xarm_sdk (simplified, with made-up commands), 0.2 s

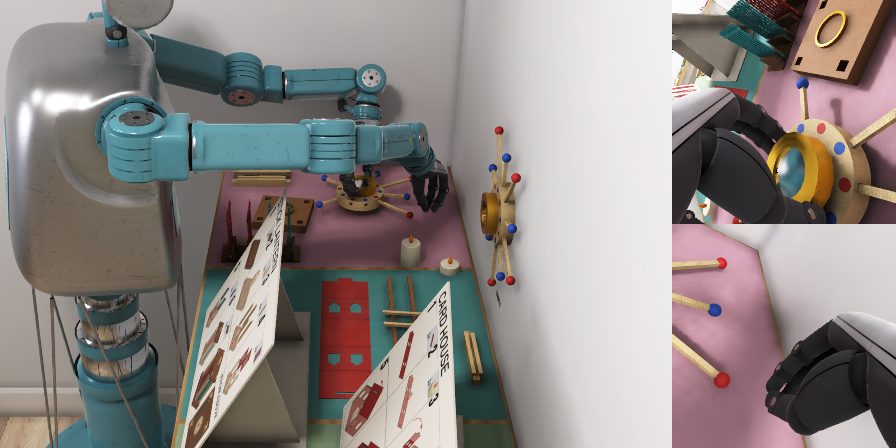R 661 -53 70, 0 -2 -100, 86 51 -1, 0, tips 16 44 121, 21 55 124, 4 56 123. L 569 102 56, 17 -19 -97, 72 70 -1, 62, tips 17 -8 125, 21 -86 125, 4 -85 125. Base. Camera -51 -1600 1067, 27 81 -52, 95 -31 1
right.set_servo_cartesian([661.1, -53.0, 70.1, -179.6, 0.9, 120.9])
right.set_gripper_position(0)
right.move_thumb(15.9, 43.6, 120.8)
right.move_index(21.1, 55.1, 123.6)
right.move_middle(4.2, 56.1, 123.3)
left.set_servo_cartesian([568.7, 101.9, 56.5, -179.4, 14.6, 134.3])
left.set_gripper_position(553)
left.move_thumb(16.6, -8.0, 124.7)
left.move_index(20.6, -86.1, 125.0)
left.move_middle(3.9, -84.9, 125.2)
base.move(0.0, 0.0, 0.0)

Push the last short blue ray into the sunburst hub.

right.set_servo_cartesian([639.3, -96.5, 89.2, -176.9, 2.9, 124.5])
right.set_gripper_position(100)
right.move_thumb(15.2, 33.7, 124.2)
right.move_index(21.1, 60.1, 124.9)
right.move_middle(4.3, 60.2, 125.6)
left.set_servo_cartesian([568.3, 101.6, 66.5, -179.4, 14.6, 141.3])
left.set_gripper_position(420)
left.move_thumb(16.5, -30.0, 122.7)
left.move_index(20.9, -72.4, 124.4)
left.move_middle(4.2, -77.4, 124.3)
base.move(-0.1, 0.0, 0.0)
